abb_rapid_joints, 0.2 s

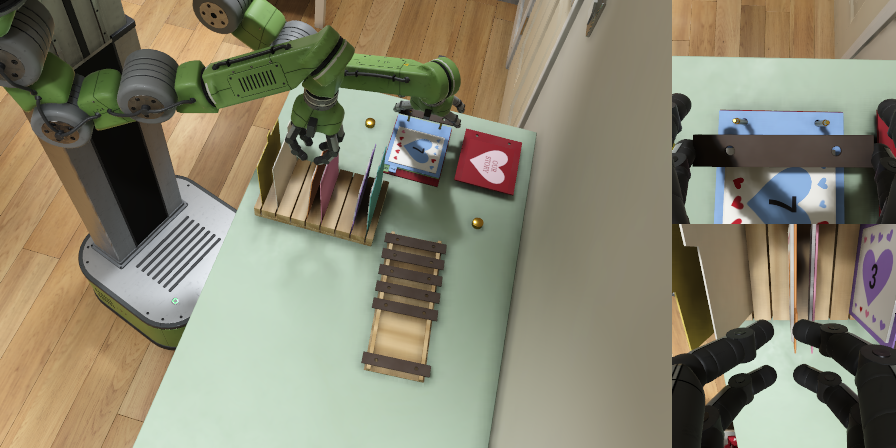R joints -36 13 88 12 68 -156 84, 466 90 231, -5 -2 -100, 94 34 -6, 12, tips 19 -14 147, 18 14 147, -18 14 146, -18 -14 146. L joints 15 23 27 55 17 -132 -136, 543 453 80, -17 47 -87, 94 33 0, 126, tips 18 73 146, 18 -73 147, -18 -74 146, -18 74 146. Torso joints 690. Base. Camera 904 -540 1219, -26 45 -85, 81 58 6
T_ROB_R: MoveAbsJ [-36.2,13.1,87.5,12.1,67.9,-155.9,83.6], vmax, fine, tool0;
T_ROB_R: g_MoveTo 12.2;
T_ROB_R: Set_thumb [18.8,-14.1,146.9];
T_ROB_R: Set_index [18.4,14.1,146.6];
T_ROB_R: Set_middle [-18.4,14.4,146.4];
T_ROB_R: Set_ring [-18.4,-13.7,146.1];
T_ROB_L: MoveAbsJ [15.2,22.9,26.6,54.8,17.4,-131.8,-135.6], vmax, fine, tool0;
T_ROB_L: g_MoveTo 126.1;
T_ROB_L: Set_thumb [18.3,73.0,146.4];
T_ROB_L: Set_index [18.4,-72.6,146.8];
T_ROB_L: Set_middle [-18.4,-73.8,146.1];
T_ROB_L: Set_ring [-18.4,73.8,146.0];
Set_torso [689.8];
Set_base [0.0,0.0,0.0];

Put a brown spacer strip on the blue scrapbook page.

T_ROB_R: MoveAbsJ [-36.2,13.2,87.4,12.1,67.8,-155.9,83.5], vmax, fine, tool0;
T_ROB_R: g_MoveTo 12.0;
T_ROB_R: Set_thumb [18.8,-13.7,146.4];
T_ROB_R: Set_index [18.4,13.4,145.8];
T_ROB_R: Set_middle [-18.4,14.2,146.7];
T_ROB_R: Set_ring [-18.4,-13.5,146.0];
T_ROB_L: MoveAbsJ [15.2,22.5,26.7,55.0,17.4,-131.8,-135.6], vmax, fine, tool0;
T_ROB_L: Set_thumb [18.3,73.2,146.8];
T_ROB_L: Set_index [18.4,-72.9,146.9];
T_ROB_L: Set_middle [-18.4,-51.5,152.0];
T_ROB_L: Set_ring [-18.4,52.0,151.9];
Set_base [-0.1,0.0,0.0];
